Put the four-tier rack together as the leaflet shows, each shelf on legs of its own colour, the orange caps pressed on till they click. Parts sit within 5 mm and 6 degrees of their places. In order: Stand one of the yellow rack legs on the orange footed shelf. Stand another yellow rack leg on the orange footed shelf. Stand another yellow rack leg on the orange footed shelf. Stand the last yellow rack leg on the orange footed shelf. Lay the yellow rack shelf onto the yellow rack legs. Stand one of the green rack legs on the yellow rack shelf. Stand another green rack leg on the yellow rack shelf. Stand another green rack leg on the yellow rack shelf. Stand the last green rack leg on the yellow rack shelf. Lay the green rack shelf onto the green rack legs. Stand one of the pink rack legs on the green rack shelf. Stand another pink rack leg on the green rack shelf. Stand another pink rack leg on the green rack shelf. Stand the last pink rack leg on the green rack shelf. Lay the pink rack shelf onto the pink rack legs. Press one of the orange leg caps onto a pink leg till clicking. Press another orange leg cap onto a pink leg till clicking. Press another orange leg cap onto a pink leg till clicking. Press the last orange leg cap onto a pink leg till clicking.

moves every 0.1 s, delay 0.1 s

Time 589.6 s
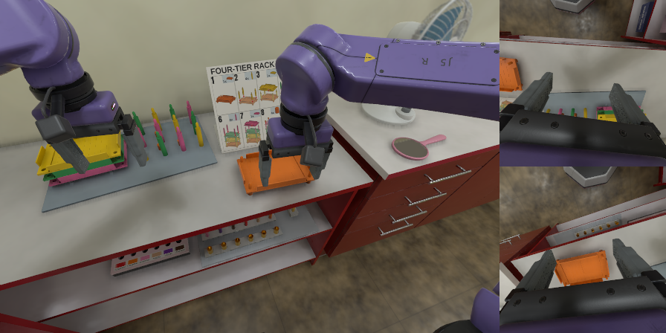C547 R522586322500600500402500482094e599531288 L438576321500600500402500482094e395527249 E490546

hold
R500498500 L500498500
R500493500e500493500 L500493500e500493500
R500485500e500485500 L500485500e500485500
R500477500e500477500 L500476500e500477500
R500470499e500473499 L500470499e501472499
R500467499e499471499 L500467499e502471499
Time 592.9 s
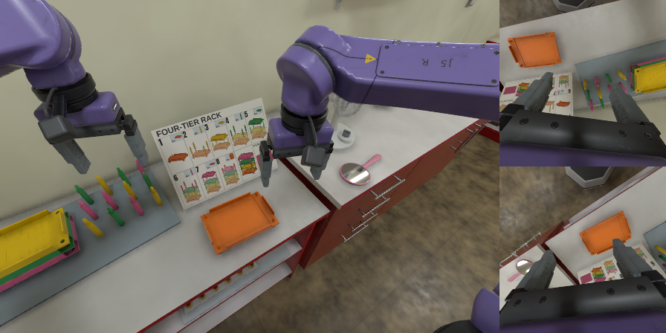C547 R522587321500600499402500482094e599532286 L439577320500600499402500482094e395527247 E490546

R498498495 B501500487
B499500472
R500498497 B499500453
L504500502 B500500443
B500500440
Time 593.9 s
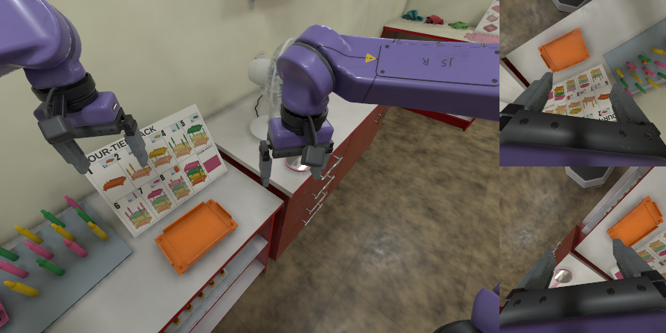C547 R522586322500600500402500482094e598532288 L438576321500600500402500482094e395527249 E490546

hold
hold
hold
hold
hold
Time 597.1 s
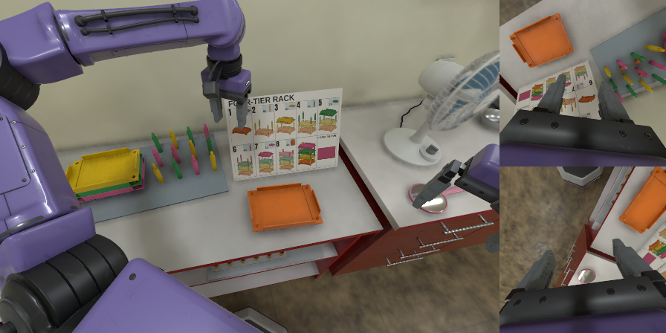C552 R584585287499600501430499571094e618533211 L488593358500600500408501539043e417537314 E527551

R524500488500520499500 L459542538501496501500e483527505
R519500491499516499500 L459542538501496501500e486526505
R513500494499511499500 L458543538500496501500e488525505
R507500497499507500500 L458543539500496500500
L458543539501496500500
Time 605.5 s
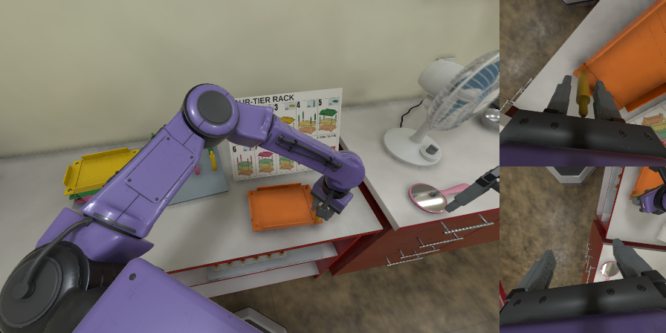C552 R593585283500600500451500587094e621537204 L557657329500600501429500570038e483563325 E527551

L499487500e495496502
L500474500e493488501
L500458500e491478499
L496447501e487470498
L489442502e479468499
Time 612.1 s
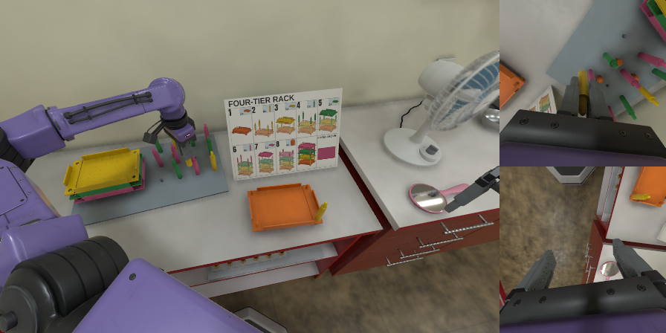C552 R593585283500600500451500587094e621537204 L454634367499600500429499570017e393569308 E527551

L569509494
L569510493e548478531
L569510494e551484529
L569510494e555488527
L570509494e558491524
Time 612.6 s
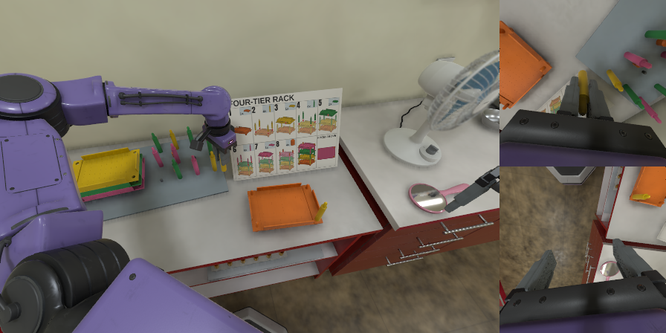C552 R593585283500600500451500587094e621537204 L482637364499600500429499570017e412556322 E527551

L570509494e559494520
L570509494e561499517
L570509494e561503513
L570509494e562506509
L570509494e563509505
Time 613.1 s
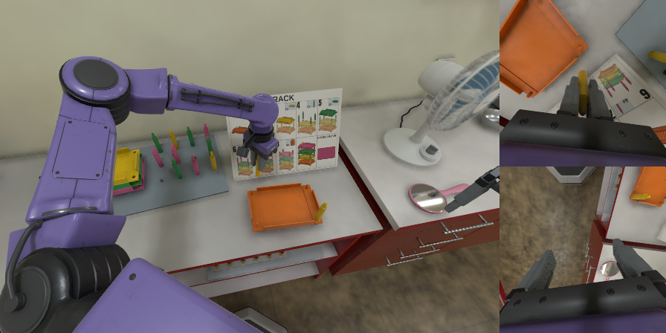C552 R593585283500600500451500587094e621537204 L512641362499600499429500570017e438554331 E527551

L569510494e563512501
L569509494e563516497
L568509494e562518492
L565509495e559521488
L553508496e548519487
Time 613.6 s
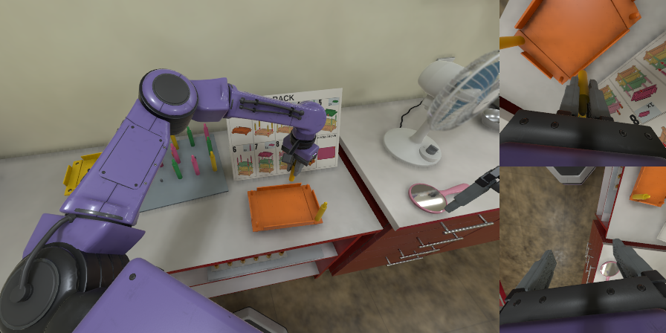C552 R593585283500600500451500587094e621537204 L538645360499600499429500570017e465560331 E527551

L538506497e535516489
L521503498e519511494
Le509504497
hold
hold
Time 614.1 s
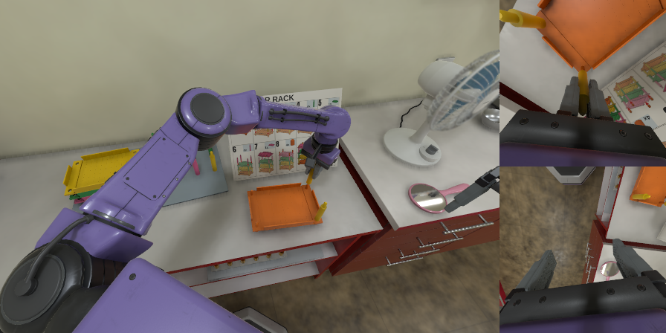C552 R593585283500600500451500587094e621537204 L553647359500600500429500570017e480566328 E527551

hold
hold
L501506500
L500512500501500500500
L500519500
L500521501
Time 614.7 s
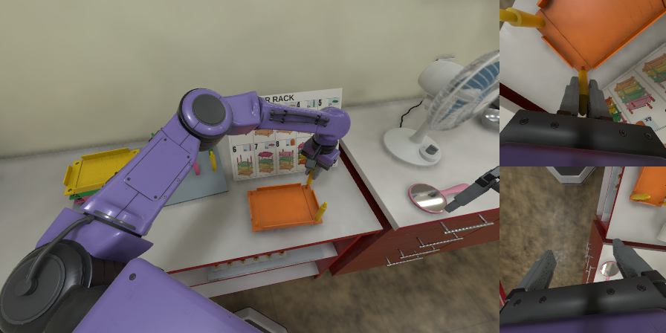C552 R593585283500600500451500587094e621537204 L553649359500600500429500570017e480566327 E527551

L500521501
L500518500
L500512500
hold
hold
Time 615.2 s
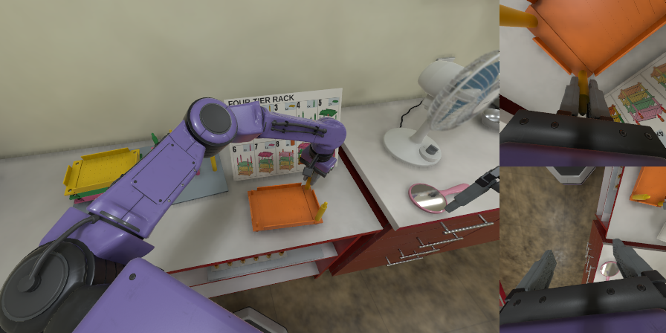C552 R593585283500600500451500587094e621537204 L553657359500600501429499570017e482570327 E527551

hold
hold
L499503500500500500521
hold
hold
hold
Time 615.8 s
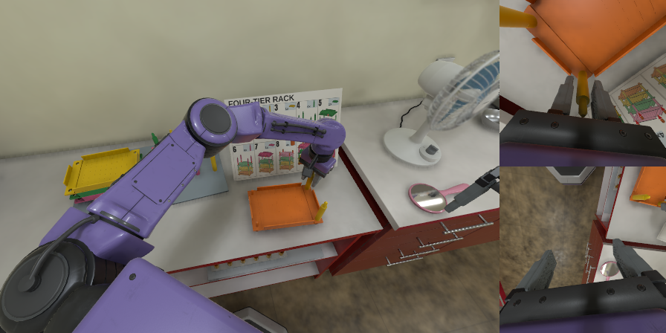C552 R593585283500600500451500587094e621537204 L553657359500600501429499570038e482571327 E527551

L500495500
L500487500e497497502
L500472500
L500455500
L495444502500501500500
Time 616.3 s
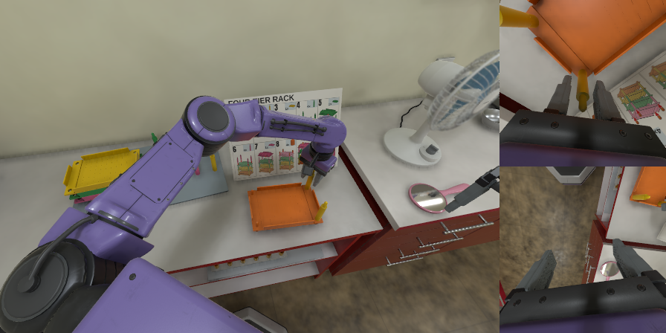C552 R593585283500600500451500587094e621537204 L553654359500600501429499570038e481569328 E527551

L486441503500502500500
L471452508500503499500e464471507
L454470513501504498500e449478511
L441487518501505497500e438486512
L434496520502506497500e434491509
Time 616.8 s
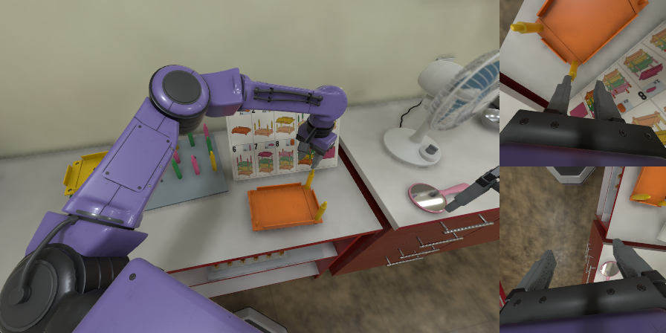C552 R593585283500600500451500587094e620537204 L545633361501600502431499572038e469556330 E527551

L432500520502506497500e434495505
L432500519502506498500e434500501
L433500519502506498500
L432501519502506498500
L432501520502506497500
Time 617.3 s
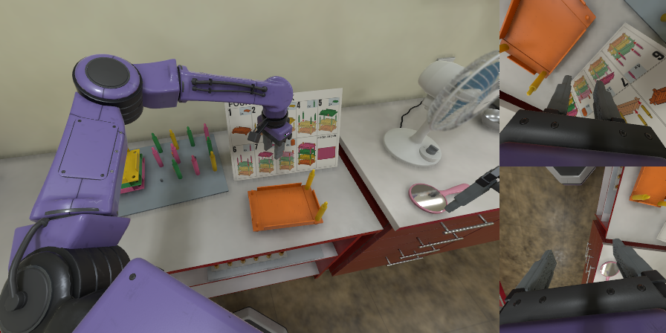C552 R593585283500600500451500587094e621537204 L518632369507600505437500578038e441554331 E527551

L432501520502506497500e441513486
L432504519502506497500e445517484
L433509519502506498500e451520483
L436516518502505498500e457521482
L440524517502505498500e464521483
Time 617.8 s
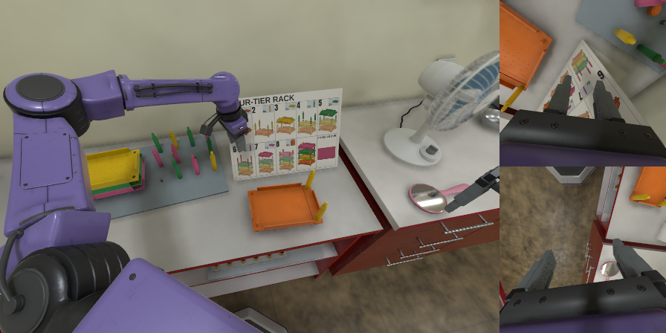C552 R593585283500600500451500587094e621537204 L489633378512599508445500583038e417559325 E527551

L449526515502504498500e471521485
L461522511501503499500e481514489
L475514507501502499500e488510493
L488507504
hold
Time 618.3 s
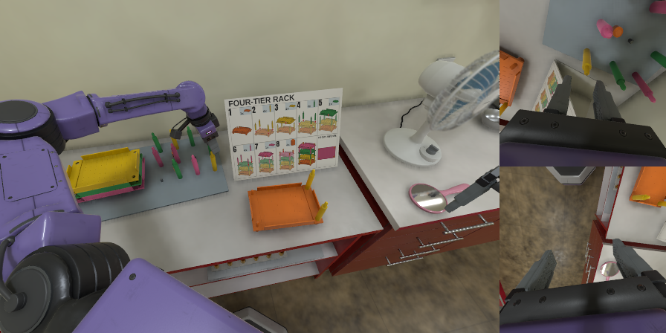C552 R593585283500600500451500587094e621537204 L469641383515598509450500586038e405566319 E527551

hold
hold
hold
L500505499
L501513499500500501500
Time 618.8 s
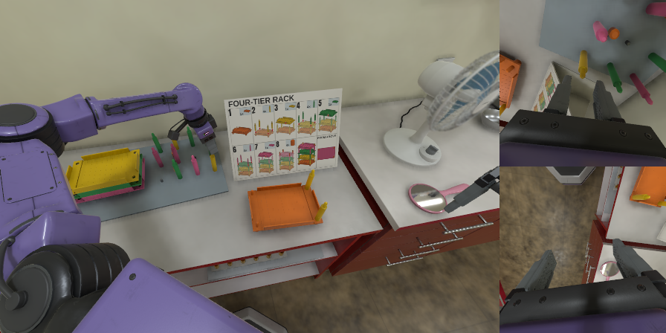C552 R593585283500600500451500587094e621537204 L468643384516598509450500587038e404567319 E527551

L501527499
L501537499
L500540499
L500536500
L500527500500500500500
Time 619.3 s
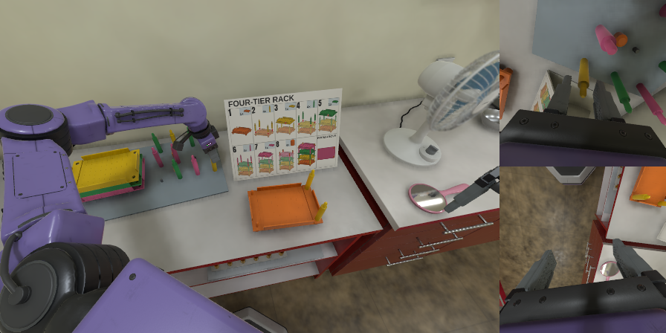C552 R593585283500600500451500587094e621537204 L468655384514599509450500586038e407569321 E527551

L499518500
L500510499
hold
hold
L500500500500500500462
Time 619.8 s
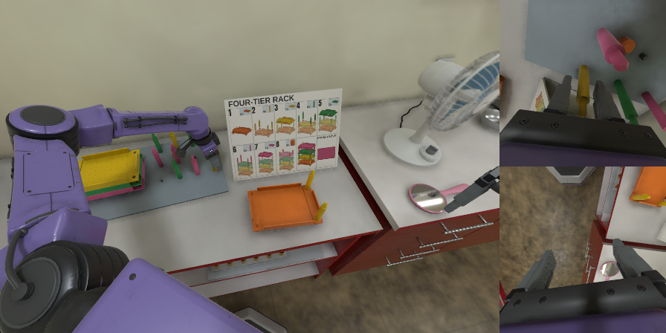C552 R593585283500600500451500587094e621537204 L468661384514599509450500586038e409571323 E527551

hold
hold
hold
L500498500
L500493500
L500485500
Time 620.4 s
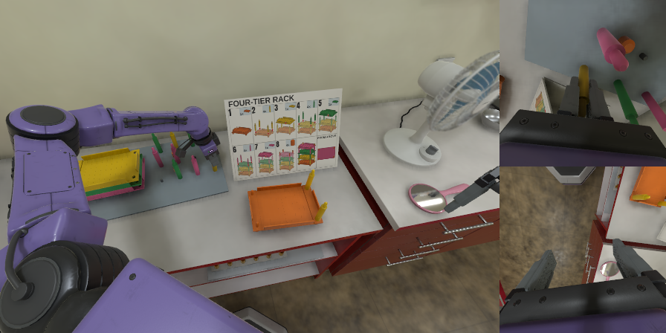C552 R593585283500600500451500587094e621537204 L468661384514599509450500586017e409571323 E527551

L501472499
L505461498e491494493
L516454494e496491496
L530455488e505485501
L544462481e513482506
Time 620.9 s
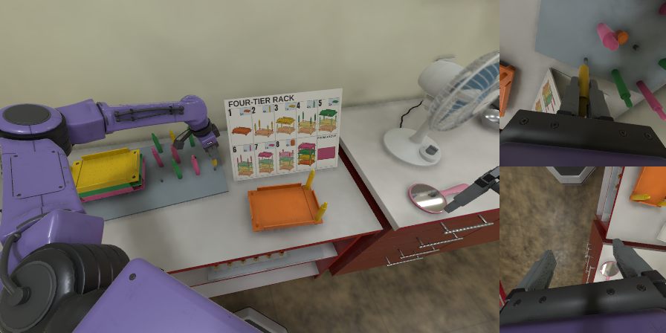C552 R593585283500600500451500587094e621537204 L470650383515598509450500586017e406569321 E527551

L552472474e520483510
L554486467e521485510
L554496461e523488511
L549505455e522491510
L544509450e521492509
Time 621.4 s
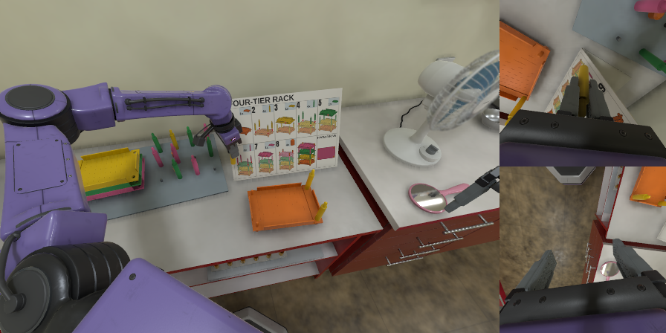C552 R593585283500600500451500587094e621537204 L490639372514599509450499586017e414561324 E527551

L537511445e518494507
L531511441
L523511437
L516511435
L509510435e508495502
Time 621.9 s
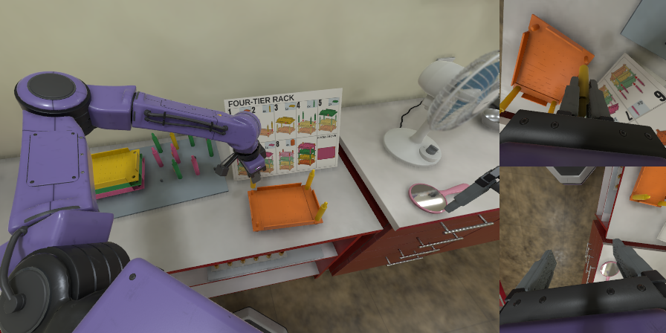C552 R593585283500600500451500587094e621537204 L506643349514599509450499586017e422558327 E527551

L504510438
L500508449
L499506464
L499503479
hold
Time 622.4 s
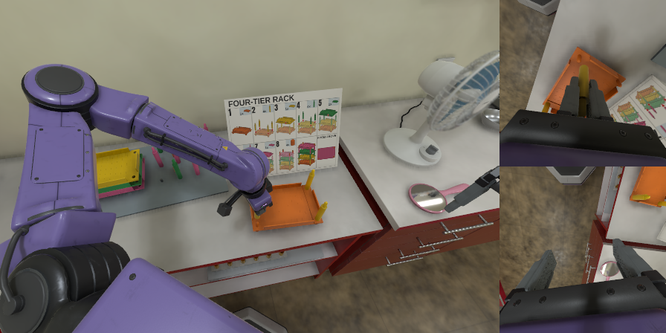C552 R593585283500600500451500587094e621537204 L508647325514599509450499586017e425556328 E527551

hold
hold
hold
L500506501500500499500
L501512501
L501518501
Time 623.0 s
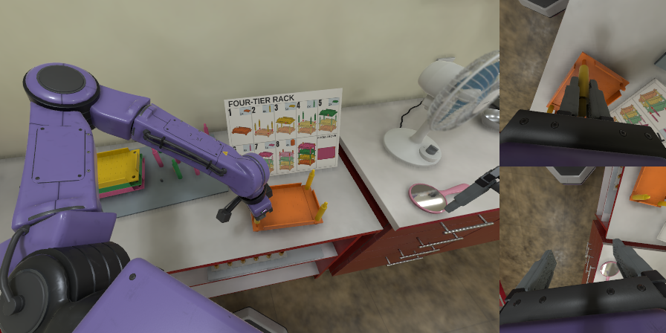C552 R593585283500600500451500587094e621537204 L508648323515599509450500586017e426556328 E527551

L500521500e505512505
L500520500
L500518500
L500512500
hold
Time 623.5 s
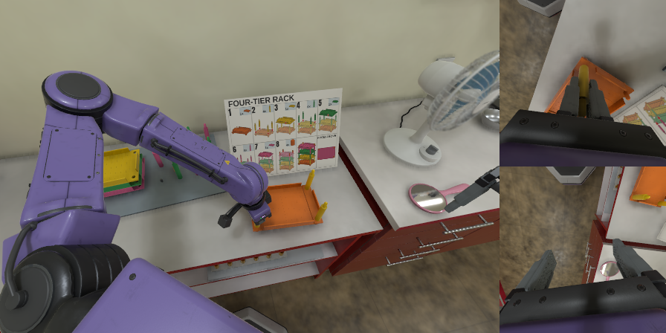C552 R593585283500600500451500587094e621537204 L508655323515598509450500586017e428560330 E527551

hold
hold
hold
L500502500499500500521
hold
hold
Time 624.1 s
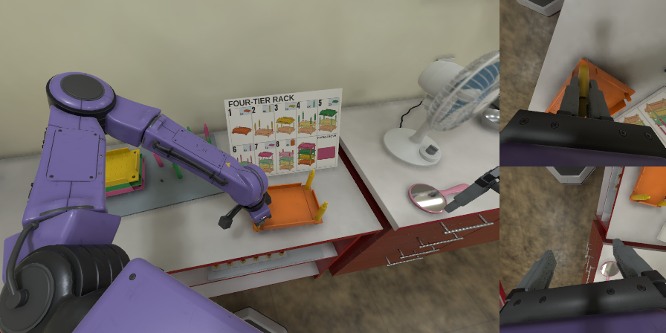C552 R593585283500600500451500587094e621537204 L509657323515598509450500587029e429560331 E527551

hold
L499498500
L499491500
L500481500
L500463500e488485492
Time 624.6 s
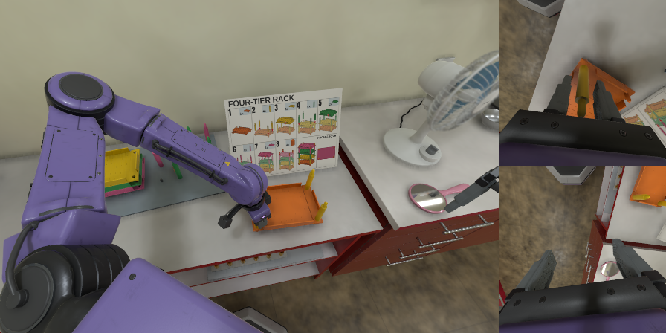C552 R593585283500600500451500587094e621537204 L508656323515598508450500586038e428560330 E527551

L500448502500499500500e483479488
L497443513500497500500e479479485
L494448526500494500500e479483485
L489463544500490500500e480493488
L485478558500487500500e483501492
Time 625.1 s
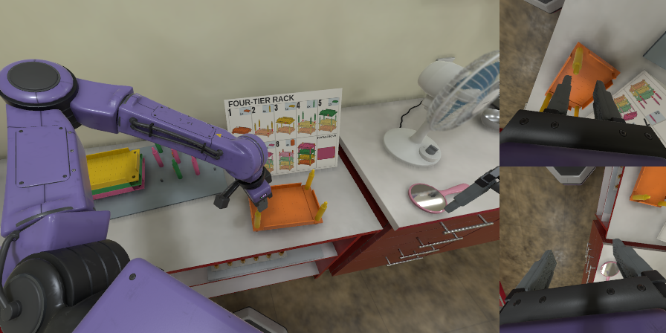C552 R593585283500600500451500587094e621537204 L507635329515598509446500584038e421553326 E527551

L480489566500485500500e487507495
L477494568500484501500
L472495567500484501500
L469495565500483500500
L465494564501483500500e491506497
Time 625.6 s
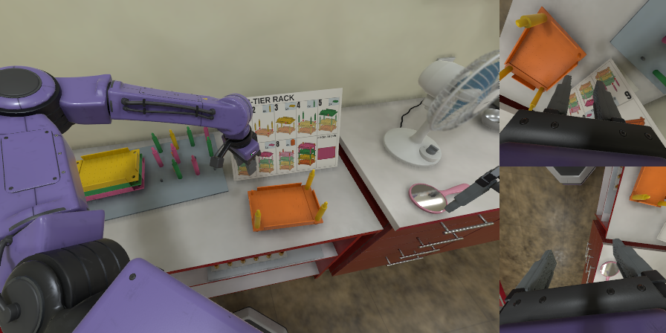C552 R593585283500600500451500587094e621537204 L498631356513599512429501570038e415554323 E527551

L462494562501483500500e493507498
L458495559501482501500e493507498
L455496556501482501500
L451498553501482500500
L448501550501483500500
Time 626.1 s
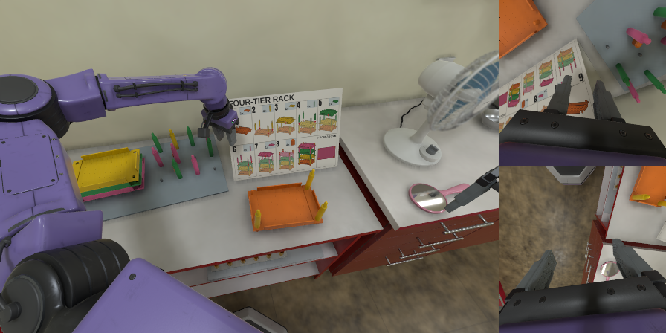C552 R593585283500600500451500587094e621537204 L481628381509598515413501550038e412557322 E527551

L445508546500483500500
L443514542500483501500e496512501
L441518539501483501500
L440519535501483501500
L437519532501484501500
